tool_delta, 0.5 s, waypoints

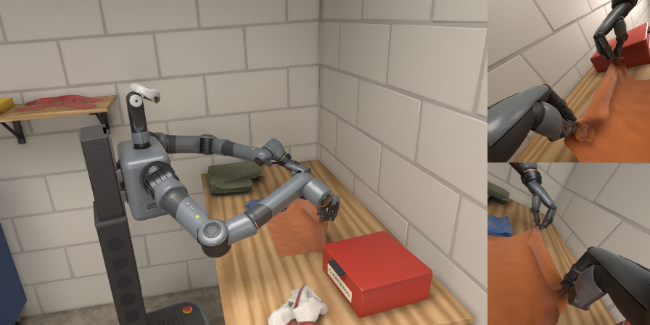R 253 715 1217, 5 97 23, 55 -22 81, 0, tips 17 37 122, 24 48 124, 6 45 124, -13 48 121. L 212 719 1454, 18 97 -18, -90 24 37, 0, tips 17 -39 124, 24 -52 125, 6 -51 126, -13 -48 121. Base. Camera 844, -2 37 93, 100 6 0

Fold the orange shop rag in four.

R501518417495497510500t505532483i498478488m500490495r500500500 L512480426501498491500t507459476i498523487m500516491r499500500 B500500500
